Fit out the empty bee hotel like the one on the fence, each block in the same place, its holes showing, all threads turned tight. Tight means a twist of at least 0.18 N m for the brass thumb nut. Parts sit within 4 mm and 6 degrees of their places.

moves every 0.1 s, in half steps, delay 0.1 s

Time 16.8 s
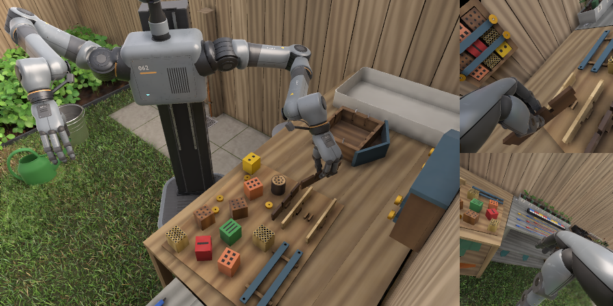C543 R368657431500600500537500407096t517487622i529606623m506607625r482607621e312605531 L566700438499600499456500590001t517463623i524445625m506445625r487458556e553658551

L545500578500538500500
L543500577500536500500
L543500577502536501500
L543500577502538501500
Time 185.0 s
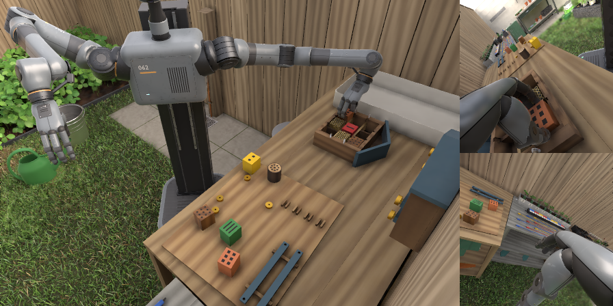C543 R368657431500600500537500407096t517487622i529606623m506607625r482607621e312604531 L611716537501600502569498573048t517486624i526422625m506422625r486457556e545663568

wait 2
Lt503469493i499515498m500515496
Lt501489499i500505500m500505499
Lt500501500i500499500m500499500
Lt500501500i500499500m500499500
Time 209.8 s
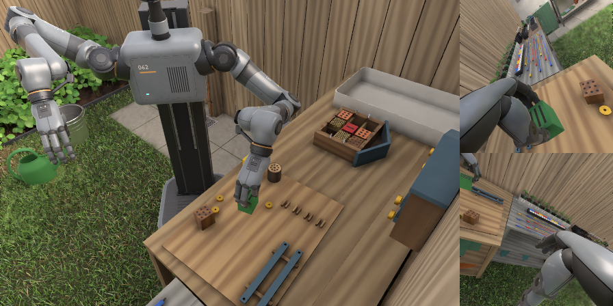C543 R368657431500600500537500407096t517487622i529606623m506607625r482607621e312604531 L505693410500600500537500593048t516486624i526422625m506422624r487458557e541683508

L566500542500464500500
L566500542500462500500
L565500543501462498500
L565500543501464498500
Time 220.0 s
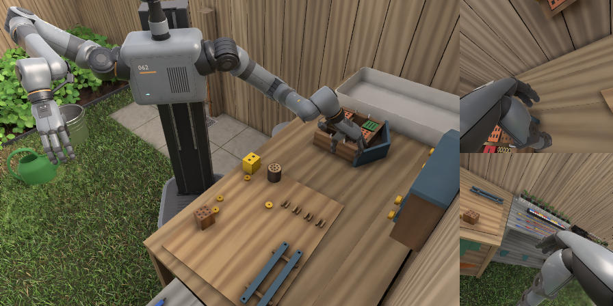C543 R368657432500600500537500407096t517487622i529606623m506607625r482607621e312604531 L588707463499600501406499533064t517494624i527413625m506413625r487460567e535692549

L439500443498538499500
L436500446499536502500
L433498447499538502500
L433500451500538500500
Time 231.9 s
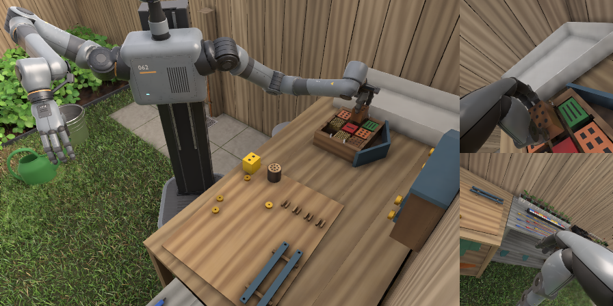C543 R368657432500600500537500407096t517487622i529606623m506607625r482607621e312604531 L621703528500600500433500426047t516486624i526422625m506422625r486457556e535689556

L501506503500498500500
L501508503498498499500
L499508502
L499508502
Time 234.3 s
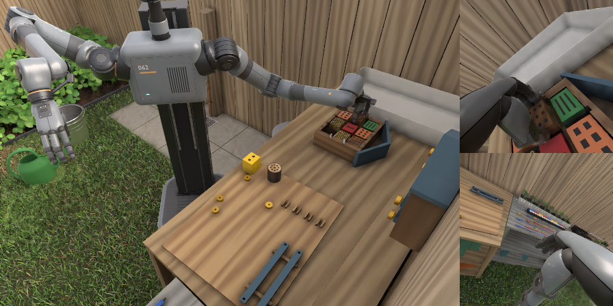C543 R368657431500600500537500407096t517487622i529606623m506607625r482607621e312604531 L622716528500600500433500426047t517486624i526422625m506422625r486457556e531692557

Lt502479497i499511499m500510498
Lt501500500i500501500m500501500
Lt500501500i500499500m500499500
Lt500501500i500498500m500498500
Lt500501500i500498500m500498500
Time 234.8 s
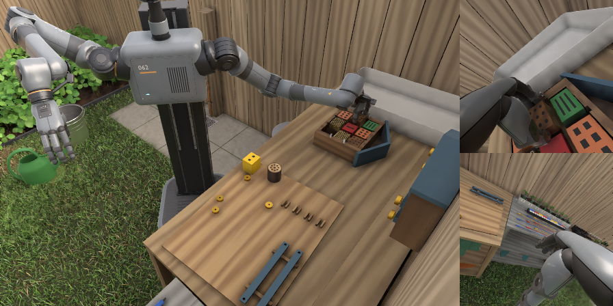C543 R368657431500600500537500407096t517487622i529606623m506607625r482607621e312604531 L622716528500600500433500426052t517489624i527420625m506420625r486457556e531692557

Lt500502500i500498500m500498500
Lt500507500i501493500m500493500r500502504
Lt500506500r500503506
Lt500503500r500502507
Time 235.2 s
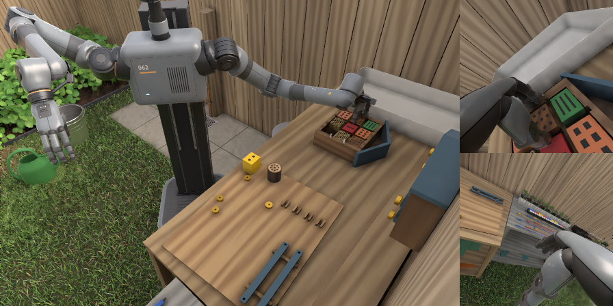C543 R368657431500600500537500407096t517487622i529606623m506607625r482607621e312604531 L622716528500600500433500426061t517493624i527416625m506416625r487458558e531692557

Lr500501506
Lt500499500r500500504
L500498500
L498496499500502500500r500500501
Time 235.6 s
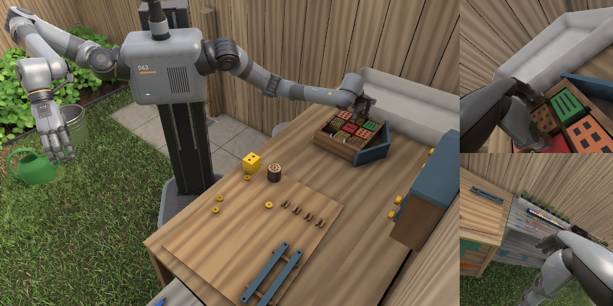C543 R368657431500600500537500407096t517487622i529606623m506607625r482607621e312604531 L622715528500600500433500426065t517494624i527413625m506413625r487460566e531692557

L498490499500508500500r500500501
L496484500500516500500
L492478498500524500500
L487476495500530500500
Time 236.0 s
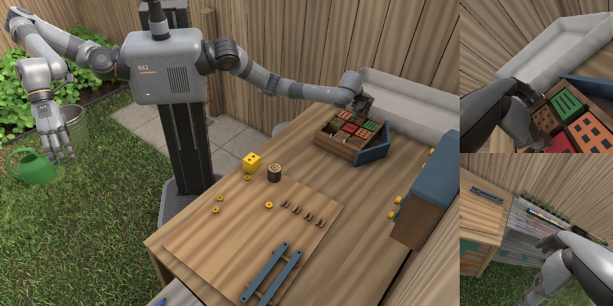C543 R368657431500600500537500407096t517487622i529606623m506607625r482607621e312604531 L621712528500600500425500434065t517494624i527413625m506413625r487460567e530692560

L480476492500534500500
L473480488498538499500
L471484487500538500500e476496537
L469490486500538500500e476496537
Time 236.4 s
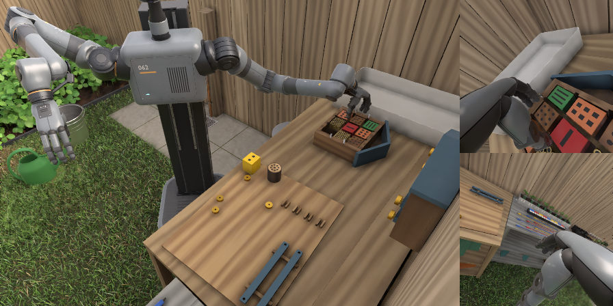C543 R368657431500600500537500407096t517487622i529606623m506607625r482607621e312604531 L616708526501600500410500456065t517494624i527413625m506413625r487460567e526691567

L467494485500538500500e473498533
L464496486499536502500
L465498484499536502500
L467500485500536500500
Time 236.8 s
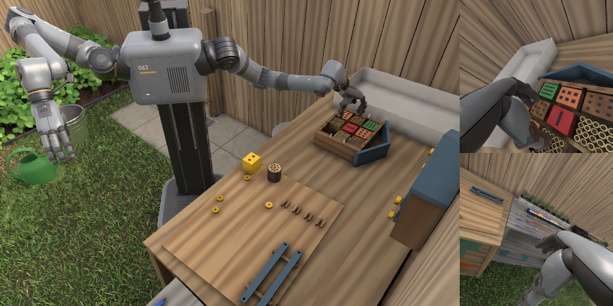C543 R368657431500600500537500407096t517487622i529606623m506607625r482607621e312604531 L608707522500600500402500483065t517494624i527413625m506413625r487460567e520691573

L467500485498538499500
L464500486497538501500
L464500486499538502500
L467500485500536500500
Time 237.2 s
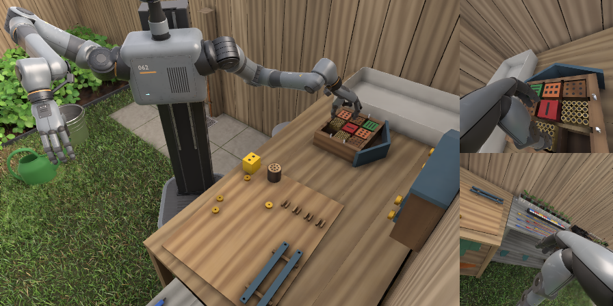C543 R368657432500600500537500407096t517487622i529606623m506607625r482607621e312604531 L601707519500600499401500511065t517494624i527413625m506413625r487460567e514690579

L467500485500536500500e480486526
L467500485499538502500
L467500485499538502500
L466500487500536500500
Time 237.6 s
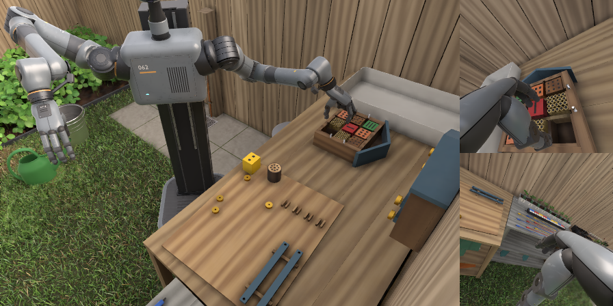C543 R368657432500600500537500407096t517487622i529606623m506607625r482607621e312604531 L594707516500600500408500538065t517494624i527413625m506413625r487460567e510688584

L464500486500538500500
L464500486499538502500
L467500485497538501500
L467500485498536499500e488510498
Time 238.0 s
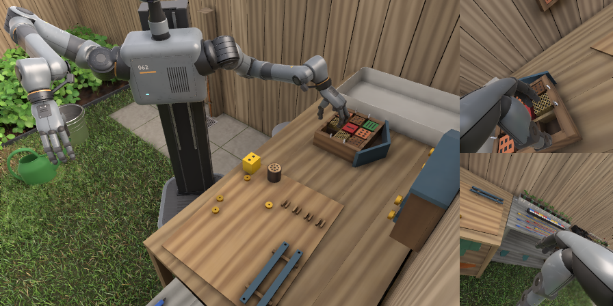C543 R368657432500600500537500407096t517487622i529606623m506607625r482607621e312604531 L587707512500600500422500563065t517494624i527413625m506413625r487460567e507685587

L467498485500536500500e489516492
L467500485499538502500
L467500485500538500500
L466500487500538500500
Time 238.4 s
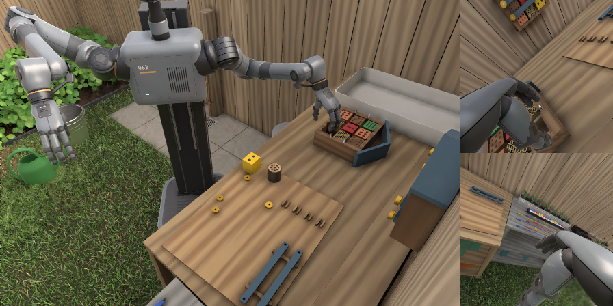C543 R368657431500600500537500407096t517487622i529606623m506607625r482607621e312604531 L579707509500600500443500582065t517494624i527413625m506413625r487460567e505686587

L464498486500538500500e503496504
L467498485500536500500e500516487
L467500485499536502500e502518483
L467500485499538502500
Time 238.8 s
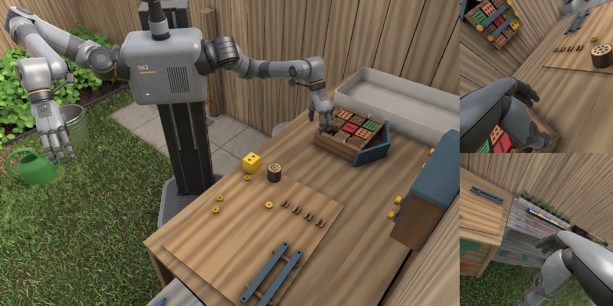C543 R368657431500600500537500407096t517487622i529606623m506607625r482607621e312604531 L572707505500600500468500595065t517494624i527413625m506413625r487460567e505687586

L466500487500538500500
L466500487500538500500
L464500486500538500500
L467500485500538500500
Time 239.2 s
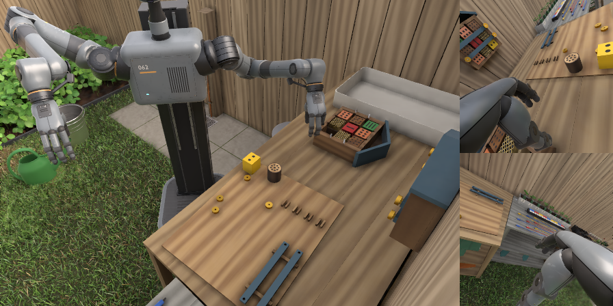C543 R368657432500600500537500407096t517487622i529606623m506607625r482607621e312604531 L565707502500600500496500600065t517494624i527413625m506413625r487460567e508686586

L467500485500536500500
L467500485499536502500
L466500487499536502500
L466500487502538501500
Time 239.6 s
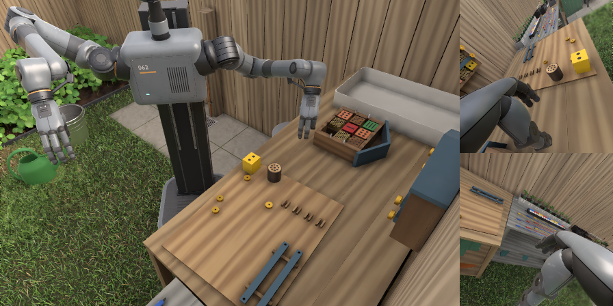C543 R368657432500600500537500407096t517487622i529606623m506607625r482607621e312604531 L558707499500600500524500597065t517494624i527413625m506413625r487460567e511685585

L466500487502538501500
L467498485500536500500
L467498485500536500500
L467500485499538502500
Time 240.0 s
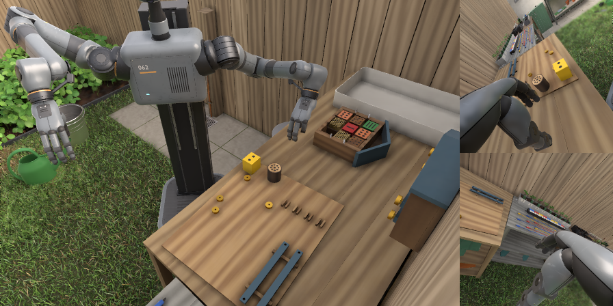C543 R368657431500600500537500407096t517487622i529606623m506607625r482607621e312604531 L550707495500600500550499587065t517494624i527413625m506413625r487460567e517684583

L467500485499538502500
L468500488500536500500e528488490
L466500487500536500500e531482492
L466500487500538500500
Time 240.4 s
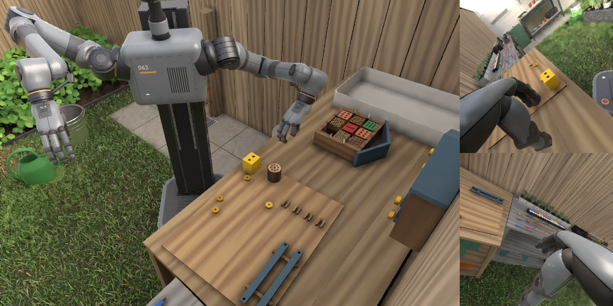C543 R368657431500600500537500407096t517487622i529606623m506607625r482607621e312604531 L544707492500600500569500572065t517494624i527413625m506413625r487460567e521682581

L467500485500538500500
L467500485500538500500
L467500485500536500500
L469498486500536500500e534482479
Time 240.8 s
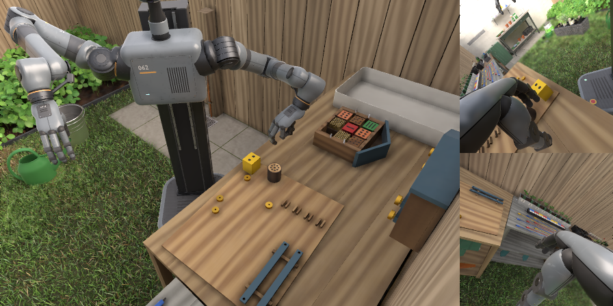C543 R368657431500600500537500407096t517487622i529606623m506607625r482607621e312604531 L537707489500600500587499549065t517494624i527413625m506413625r487460567e528680577

L468500488499536502500e541464483
L466500487499538502500e539470477
L466500487500538500500
L469500486500536500500e533480468
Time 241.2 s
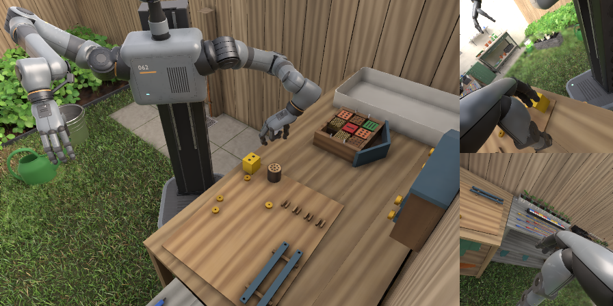C543 R368657432500600500537500407096t517487622i529606623m506607625r482607621e312604531 L529707485500600500598500520065t517494624i527413625m506413625r487460567e537675571

L467500485500536500500e538470466
L466500487500536500500e542456463
L466500487499538502500e539460460
L469500486499536502500e530474455
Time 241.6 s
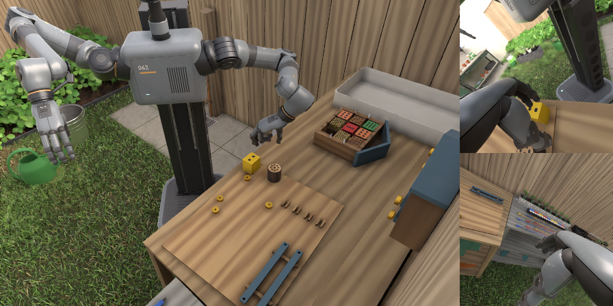C543 R368657432500600500537500407096t517487622i529606623m506607625r482607621e312604531 L521707482500600500600500491065t517494624i527413625m506413625r487460567e546666563

L469500486500536500500
L469500486500538500500
L469502486500538500500
L469506486500536500500
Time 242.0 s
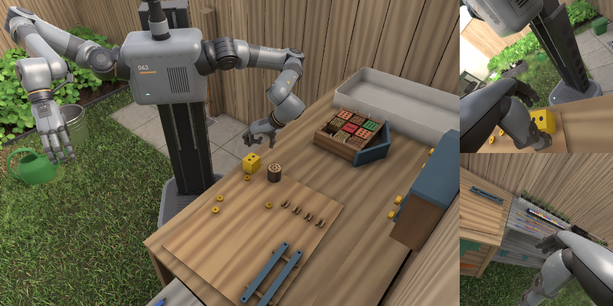C543 R368657431500600500537500407096t517487622i529606623m506607625r482607621e312604531 L514707478500600500593500464065t517494624i527413625m506413625r487460567e551663551

L468512488500536500500
L474516489499536502500
L481520490499534502500e512482452
L485524494500528500500e511476458
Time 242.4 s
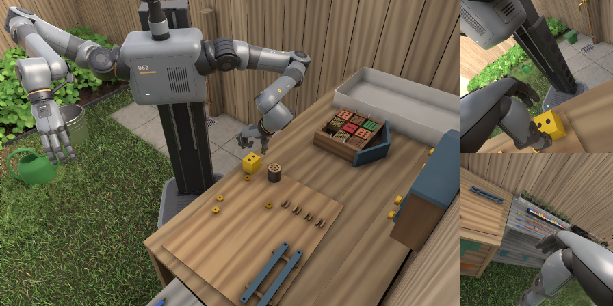C543 R368657431500600500537500407096t517487622i529606623m506607625r482607621e312604531 L508711476500600500580500440065t517494624i527413625m506413625r487460567e555660540

L490526497500518500500e509474471
L496520498499510502500e504486484
Le501494494
hold
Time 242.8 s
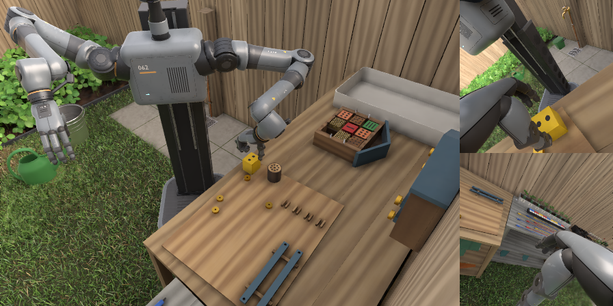C543 R368657431500600500537500407096t517487622i529606623m506607625r482607621e312604531 L507715475500600500574500433065t517494624i527413625m506413625r487460567e556657536

L499500502
hold
L499506497i500499500
L501518494t500491500i500503500m500505499r500500499
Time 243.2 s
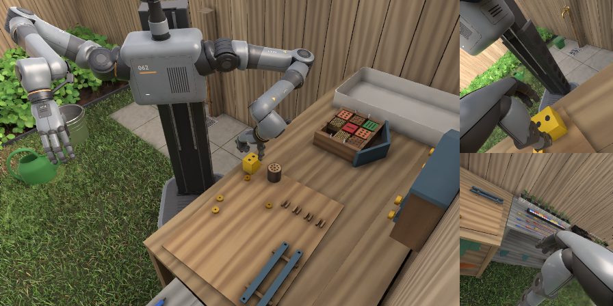C543 R368657432500600500537500407096t517487622i529606623m506607625r482607621e312604531 L507715475500600500574500433065t517494624i527413625m506413625r487460567e556657536

L503526495500498500500t500499500i500500499m500502500r500500501
L502528496t500495500i500501500m500503500r500500499
L500522500t500502500i500501500m500499500r500500501
hold
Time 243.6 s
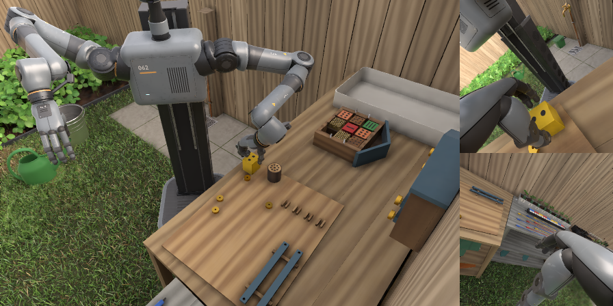C543 R368657431500600500537500407096t517487622i529606623m506607625r482607621e312604531 L507721474500600500575500433058t517489624i527414625m506416625r487460566e555659535

hold
hold
Lt500498500i500502500m500503500
Lt500496500i500504500m500505500
Li500505500m500505500
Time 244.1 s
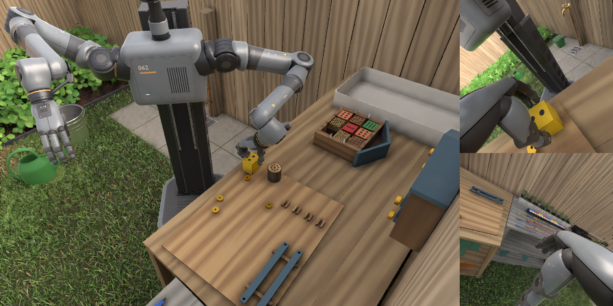C543 R368657431500600500537500407096t517487622i529606623m506607625r482607621e312604531 L507721474500600500575500433056t517489624i527417625m506417625r487460567e555659535

Lt500496500i500505500m500505500
Lt500496500i500505500m500505500
Li500505500m500505500
Lt500496500i500505500m500505500
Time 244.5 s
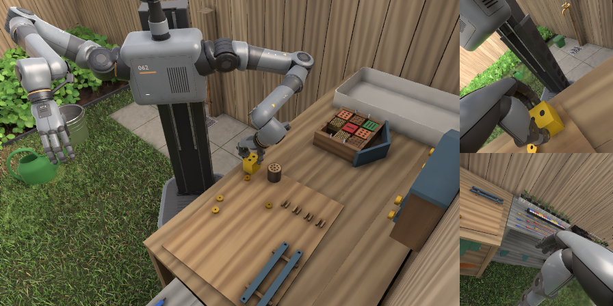C543 R368657431500600500537500407096t517487622i529606623m506607625r482607621e312604531 L507721474500600500575500433046t517485624i526423625m506423625r487460567e555659535

Lt500501500i499506500m500501500
Lt501487498i500506499m500506498r500500498
Lt502471493i499512497m500512496r500500497
Lt504460487i499517495m500517494r500500497
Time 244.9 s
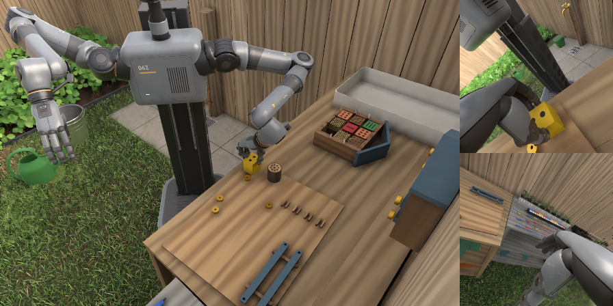C543 R368657431500600500537500407096t517487622i529606623m506607625r482607621e312604531 L507721474500600500575500433042t517484624i526425625m506425624r487460566e555659535

Lt504462488i499518495r500500497
Lt504461488i498521495m500520494r500500497
Lr500500497
Lt504461487r500500497
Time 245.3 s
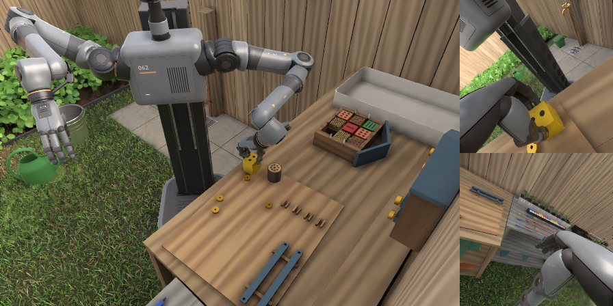C543 R368657431500600500537500407096t517487622i529606623m506607625r482607621e312604531 L507721474500600500575500433041t516483624i526426625m506426624r487460562e555659535

L500498500
L500484500r500499497
L500464500
L500442500
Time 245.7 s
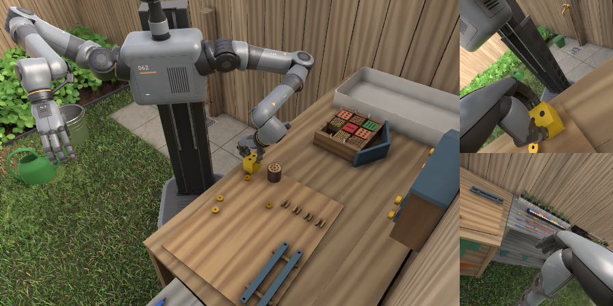C543 R368657431500600500537500407096t517487622i529606623m506607625r482607621e312604531 L507717474500600499574500433041t516483624i526426625m506426625r487459558e556658535

L502426501r500499498
L505424503503492499500
L511432506501482498500
L516450508500472500500
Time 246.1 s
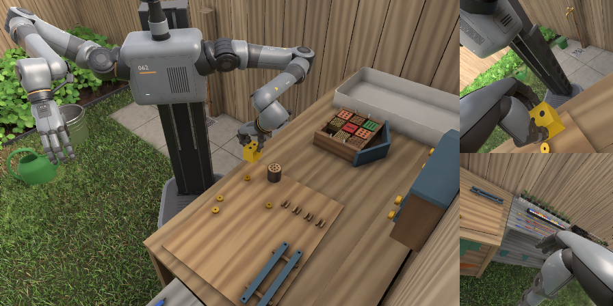C543 R368657431500600500537500407096t517487622i529606623m506607625r482607621e312604531 L508701475501600500579499438041t516483624i526426625m506426625r487458557e556654538

L519464510500466500500
L526474511502464501500
L527480512502464501500
L529486513500464500500e487500554
